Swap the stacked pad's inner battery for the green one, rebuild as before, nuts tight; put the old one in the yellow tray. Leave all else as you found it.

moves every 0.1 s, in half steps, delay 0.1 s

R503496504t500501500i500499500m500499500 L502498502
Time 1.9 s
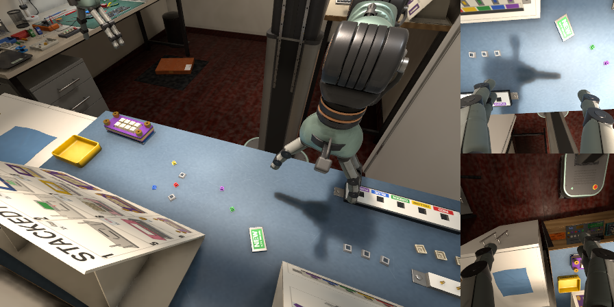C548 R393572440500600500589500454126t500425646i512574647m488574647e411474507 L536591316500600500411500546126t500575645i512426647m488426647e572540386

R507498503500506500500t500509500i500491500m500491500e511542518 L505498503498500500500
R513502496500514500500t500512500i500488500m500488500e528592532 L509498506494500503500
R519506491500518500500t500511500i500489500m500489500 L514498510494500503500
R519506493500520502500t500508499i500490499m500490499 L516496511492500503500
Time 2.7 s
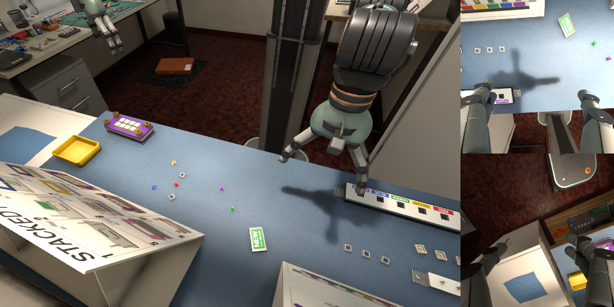C548 R400576435500600500572500430091t500443646i512551647m488551647e420501511 L541590321495599490411501546126t500575645i512426647m488426647e579545395

R531516480500540502500t500508500i500489500m500489500 L542496552487502504500
R531516480500540502500t500508500i500488500m500488500 L545498559489504504500
R531516480498538500500t500509500i500488500m500488500 L546500563492504503500
R531516478498538500500t500509500i500488500m500488500 L545504571494504501500
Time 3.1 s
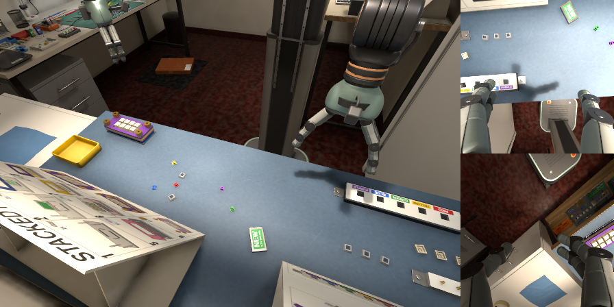C548 R406580431500600500547500412069t500452646i512538647m488538647e427517507 L550590332491598481412502548126t500575645i512426647m488426647e590550410

R529516479500538500500t500509500i500488500m500488500 L546508577496504501500
R529516479500540500500t500510500i500488500m500488500 L550510585500506500500
R531516480500540500500t500512500i500488500m500488500 L550512587504506499500
R531516478500540500500t500512500i500494500m500494500 L550514589506506497500
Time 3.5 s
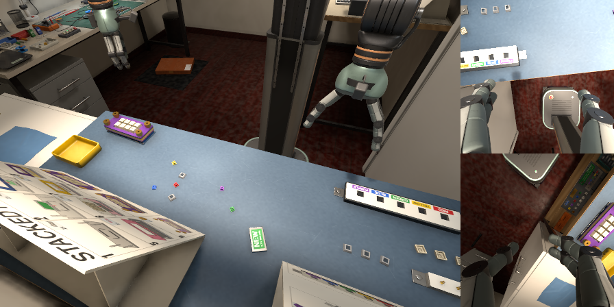C548 R412584426500600500519500402044t500463646i512524647m488524647e435528502 L560592350490597479414503551126t500575645i512426647m488426647e604549427

R529516479500538500500t500513500i500495500m500495500 L549518591508506497500
R529518479500538500500i500499500m500499500 L549522593511504496500
R531516478500540502500t500508497i500492497m500492497 L549522591513504494500
R531516480500540502500t500503500i500499500m500499500 L549522591513504494500
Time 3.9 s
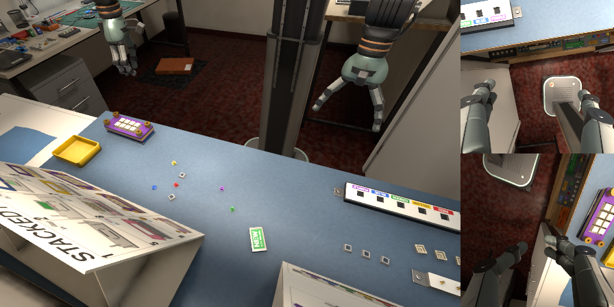C548 R418588421500600500489500401025t500477646i512519647m488519647e444537496 L570596370493599486416502554126t500575645i512426647m488426647e616543443

R529516481500538500500t500507498i500495498m500495498 L548522589515504493500
R527516481500538500500t500514495i500491497m500491497 L545520581515504493500
R527514481500536500500t500501500i500501500m500501500 L541518572513504494500
R524512484498530500500t500497502i500505502m500505502 L535516563513502494500
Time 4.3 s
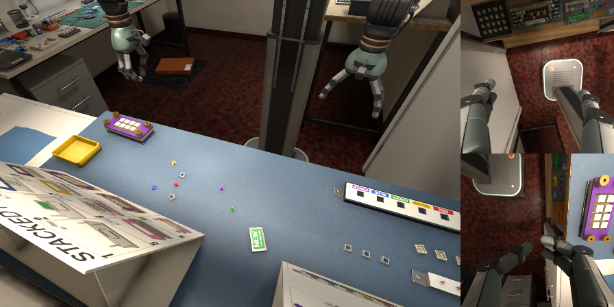C548 R424592416500600500460500408007t500487642i512511644m488511644e453543490 L580601389498600497418500557126t500575645i512426647m488426647e625534455

R514508489498518500500 L523508541
R504502497500506500500
L500500502
hold
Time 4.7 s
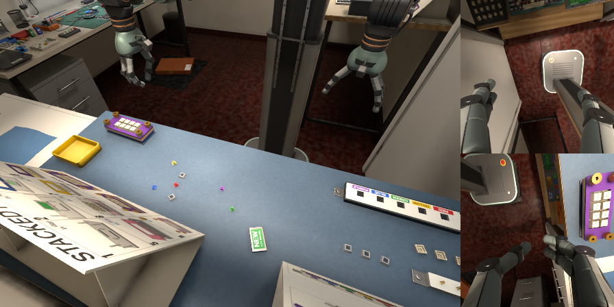C548 R427593414500600500450500414019t500481645i512518647m488518647e458545487 L584602396500600501418499557126t500575645i512426647m488426647e629529459

hold
B508500505
B523499513
B539499521
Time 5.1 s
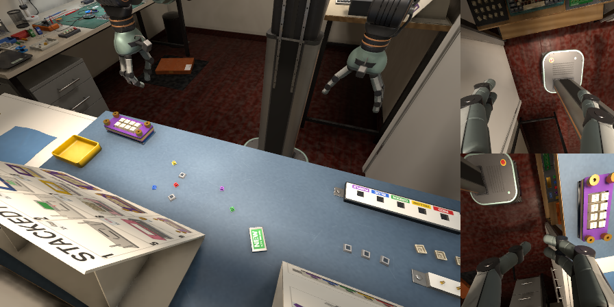C548 R427593412500600499451499413020t500481645i512518647m488518647e457545485 L584602395499600500417499556126t500575645i512426647m488426647e628530459

R494506487 B547499525
B548499526
B540498522
B526499514
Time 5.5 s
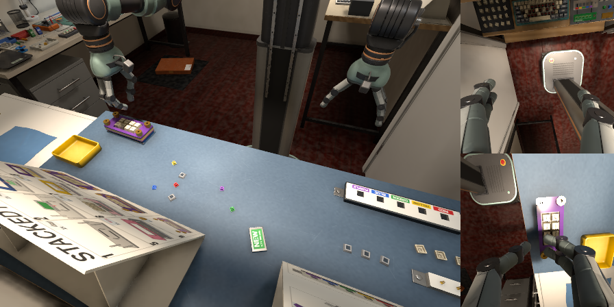C548 R420594383500600500458500409020t500481645i512518647m488518647e447545462 L579603378500600501413499550126t500575645i512426647m488426647e619530448

hold
hold
hold
hold
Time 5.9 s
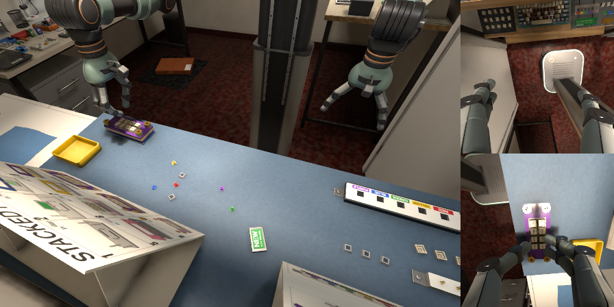C548 R421593380500600500459500409020t500481645i512518647m488518647e443545455 L579602377500600501413499549126t500575645i512426647m488426647e617529445

hold
R496504487
hold
hold
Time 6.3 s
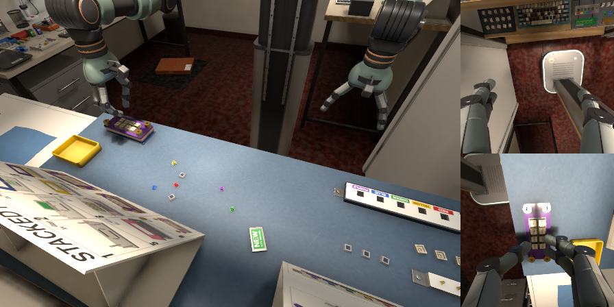C548 R420594379500600500459500409020t500481645i512518647m488518647e444545455 L579603376500600501413499549126t500575645i512426647m488426647e617530444

hold
hold
hold
L500500498
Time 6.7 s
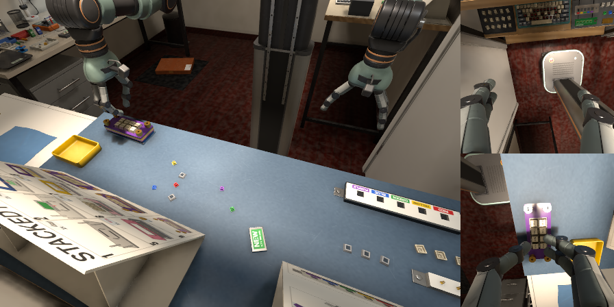C548 R421593380500600500459500409020t500481645i512518647m488518647e444545454 L579602377500600501413499549126t500575645i512426647m488426647e617530444

hold
hold
hold
R493500507500546500500
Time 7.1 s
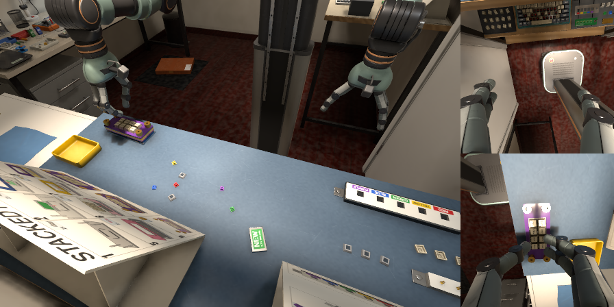C548 R420594379500600500459500409020t500481645i512518647m488518647e444545454 L579603376500600501413499549126t500575645i512426647m488426647e617530444

R486504513500590500500
R482506515500606500500
R482506513500606500500
R484506513500608500500
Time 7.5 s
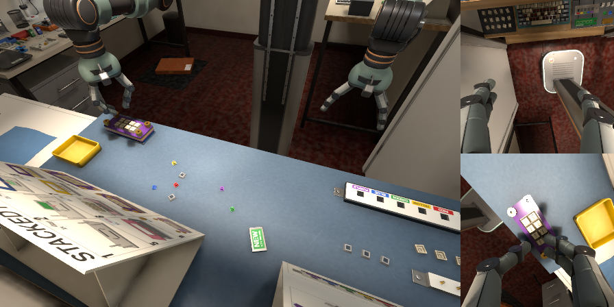C548 R417595381500600500413500451020t500481645i512518647m488518647e441544457 L579602376500600501413499549126t500575645i512426647m488426647e617530444

R484506515500610500500
R484506515500606500500
R484506515500608500500
R482506513500610500500
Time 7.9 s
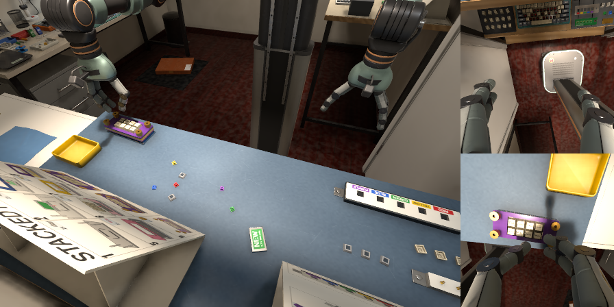C548 R414597384500600500404500530020t500481645i512518647m488518647e437541460 L579603376500600501413499549126t500575645i512426647m488426647e617530444

R482506513500610500500
R484504513500606500500
R486506513500600500500
R490506510500576502500
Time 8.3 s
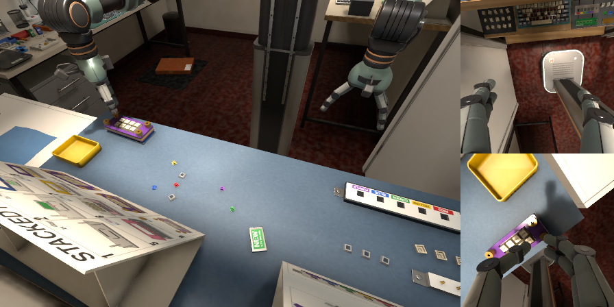C548 R410598387500600500455500590020t500481645i512518647m488518647e434539462 L579602376500600501413499549126t500575645i512426647m488426647e617530444

R493506507500552502500
R497504505500526500500
hold
hold
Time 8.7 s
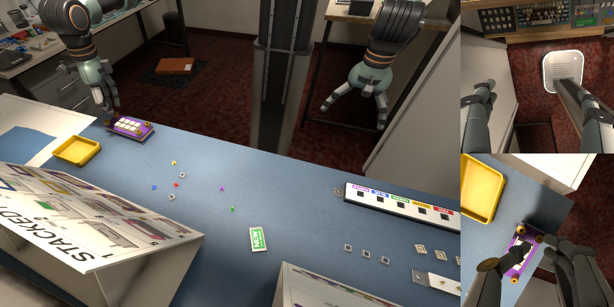C548 R408600388500600500487500599020t500481645i512518647m488518647e433538464 L579602376500600501413499549126t500575645i512426647m488426647e617530444

R502498500
hold
hold
R502496500
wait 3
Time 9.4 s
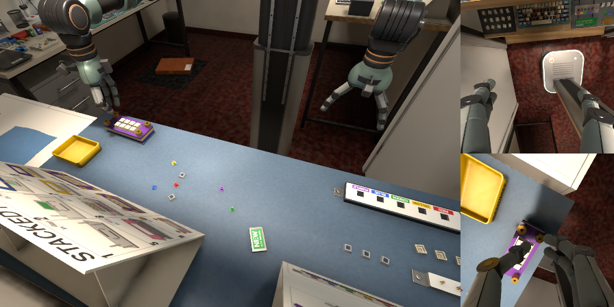C548 R408599388500600500487500599020t500481645i512518647m488518647e433538464 L579602376500600501413499549126t500575645i512426647m488426647e617530444

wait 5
R500516500
R498532500
R500524502
R500508502
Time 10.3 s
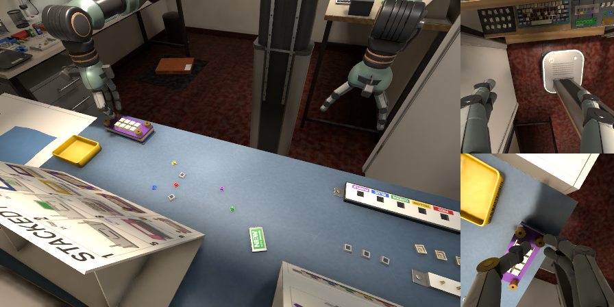C548 R408604388500600500487500599020t500481645i512518647m488518647e434539463 L579602376500600501413499549126t500575645i512426647m488426647e617530444

hold
hold
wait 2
R502502500
hold
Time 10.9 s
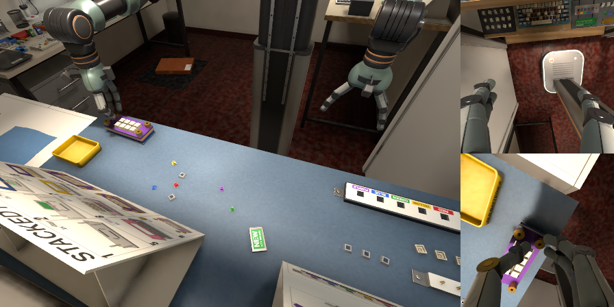C548 R408604388500600500487500599020t500481645i512518647m488518647e435539463 L579602376500600501413499549126t500575645i512426647m488426647e617530444

R500502500
R500504502
R500504502
R502504502
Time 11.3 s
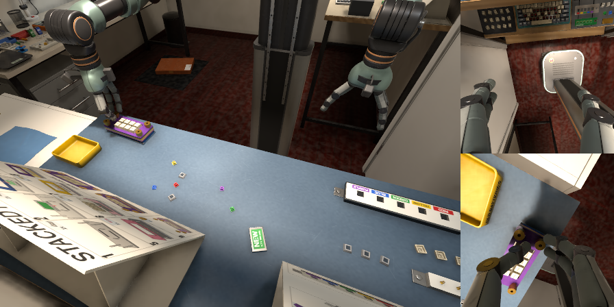C548 R408605388500600500487500599020t500481645i512518647m488518647e435540462 L579602376500600501413499549126t500575645i512426647m488426647e617530444

R502502500
R500502500
R500502500
R500504502
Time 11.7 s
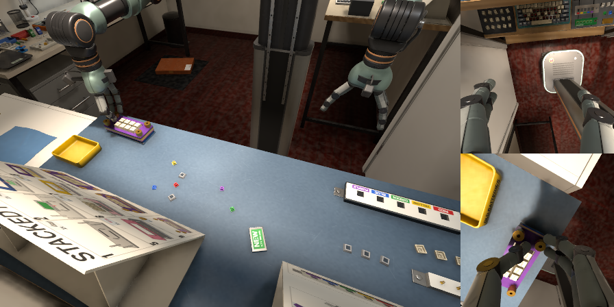C548 R408606388500600500487500599020t500481645i512518647m488518647e436540462 L579602376500600501413499549126t500575645i512426647m488426647e617530444

hold
R502502502
R502498500
hold
hold
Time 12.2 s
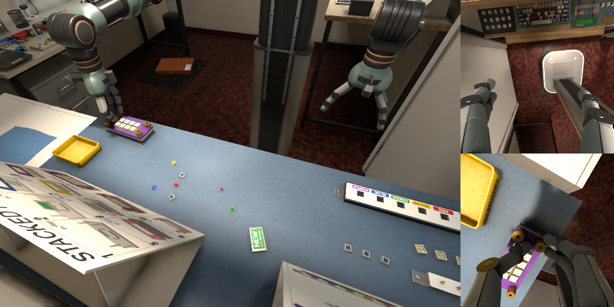C548 R408607388500600500487500599020t500481645i512518647m488518647e436540462 L579603376500600501413499549126t500575645i512426647m488426647e617530444

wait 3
R500498502
R498496502498502500500
hold
R500498500500500500500
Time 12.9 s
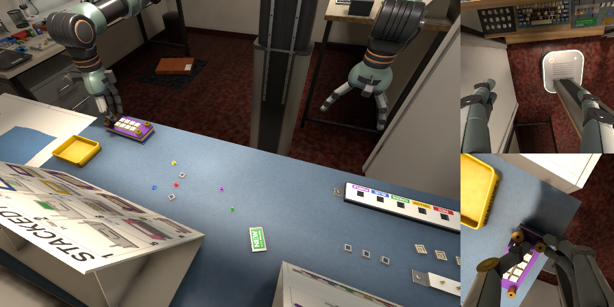C548 R408606388500600500488500599020t500481645i512518647m488518647e435540462 L579602376500600501413499549126t500575645i512426647m488426647e617530444

R502498500
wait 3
R500498502
hold
R500500502
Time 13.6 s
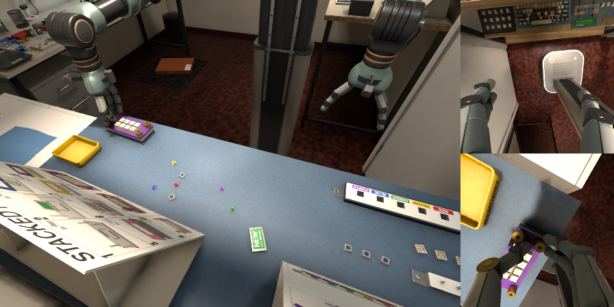C548 R408606388500600500488500599020t500481645i512518647m488518647e435540462 L579602376500600501413499549126t500575645i512426647m488426647e617530444

hold
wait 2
Rt500505500i500494500m500494500
hold
Rt500505500
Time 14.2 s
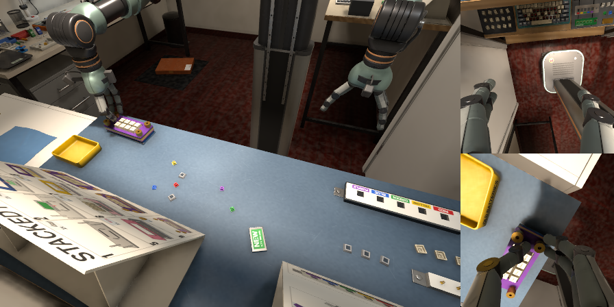C548 R408607388500600500488500599018t500482645i512517647m488517647e435540462 L579602376500600501413499549126t500575645i512426647m488426647e617530444

Rt500505500i500494499m500500499
Rt500505500i500494500m500500499
Rt500501500i500499500m500497499
Rt500505497i500496498m500492498
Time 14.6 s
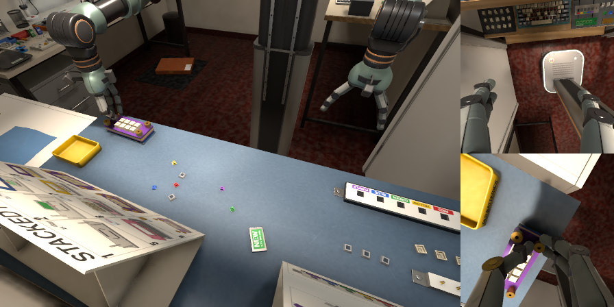C548 R408607389500600500488500599009t500487646i512512647m488515647e435540463 L579602376500600501413499549126t500575645i512426647m488426647e617530444

Rt500509495i500492496m500488496
R502498502500474500500t500510495
R504498501500428500500i500492497
R504496501500398500500t500510496
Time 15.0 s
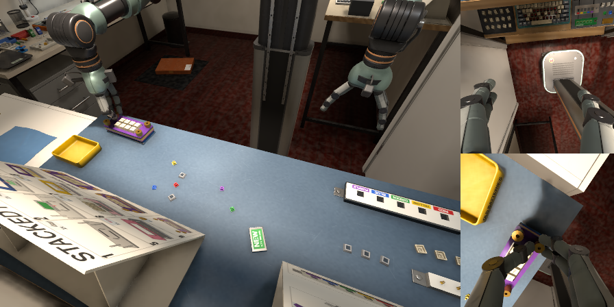C548 R408607389500600500473500596007t500488645i512510646m488513647e435540463 L579602376500600501413499549126t500575645i512426647m488426647e617530444

R505496503500388500500
R505498503500386500500t500512495i500491496m500489496
R503498504500384500500t500513494m500488496
R503496506498386500500t500514494i500490496
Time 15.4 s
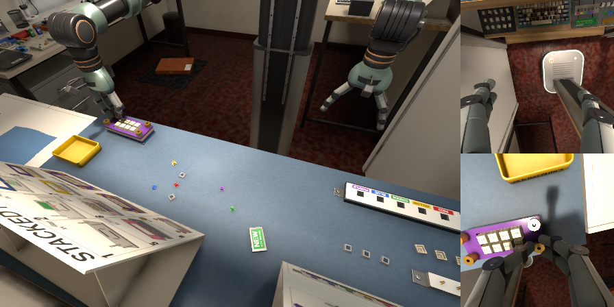C548 R408607389500600500410500544006t500488645i512510646m488513647e436540463 L579602376500600501413499549126t500575645i512426647m488426647e617530444

R501496506498386502500m500488495
R499498506500386502500
R499498504500384500500t500514493i500492496
R499496504500386500500
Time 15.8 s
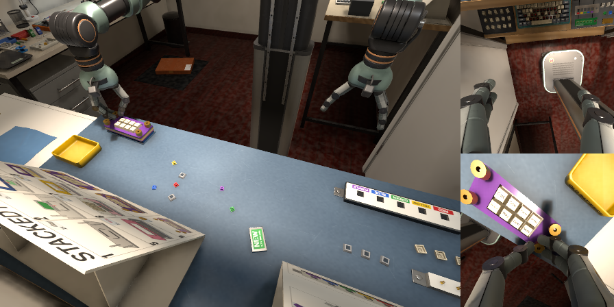C548 R408607390500600500408500461005t500488645i512508646m488512647e436540464 L579603376500600501413499549126t500575645i512426647m488426647e617530444

R497498505500388500500
R497498505500388500500
R496496503500386502500
R496496503500384502500
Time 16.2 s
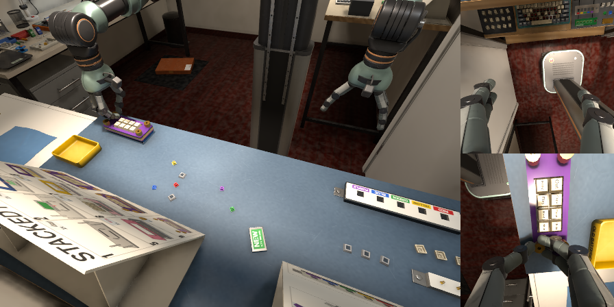C548 R408607390500600500469500405005t500489645i512509646m488513647e435539464 L579602376500600501413499549126t500575645i512426647m488426647e617530444

R498496500500386500500
R498498500500386500500
R498496498500388500500
R500496498500388500500
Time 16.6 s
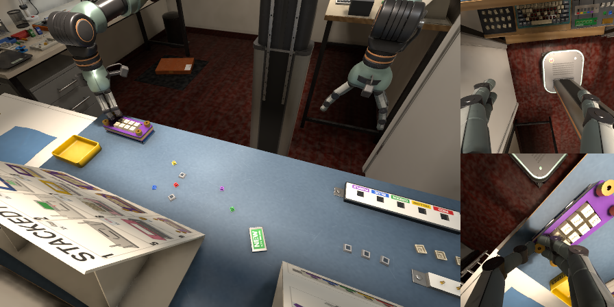C548 R407607390500600500552500415005t500489645i512508645m488513647e434539464 L579602376500600501413499549126t500575645i512426647m488426647e617530444

R500496498500386500500
R501496496500386500500
R501496496500386502500
R503496495498384500500
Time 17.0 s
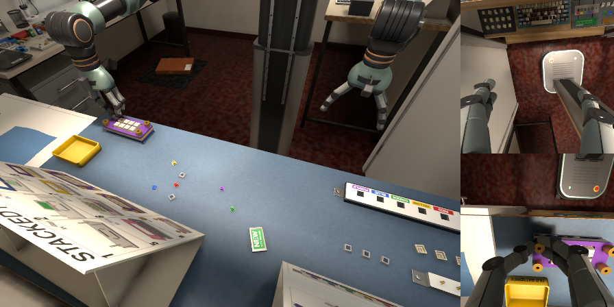C548 R406607390500600500599500483005t500489645i512508645m488513647e434539464 L579602376500600501413499549126t500575645i512426647m488426647e617530444

R505496495500386500500
R503496495500414500500i500493498m500487495
R504496497500458500500
hold
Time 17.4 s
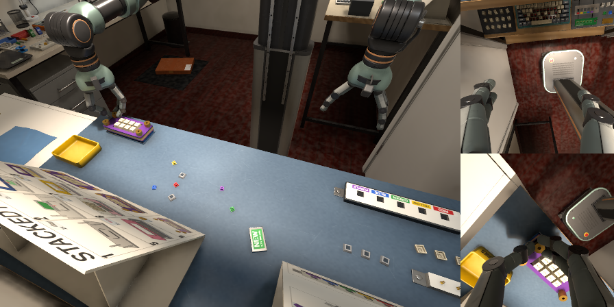C548 R406606389500600500586500552005t500489645i512509646m488513647e434539463 L579602376500600501413499549126t500575645i512426647m488426647e617530444

hold
R504498499498500500500t500510496i500495498m500490497
Rt500504499i500498499m500497499
R504496499500500500500t500499500i500501500m500501500
Rt500498500i500502500m500502500
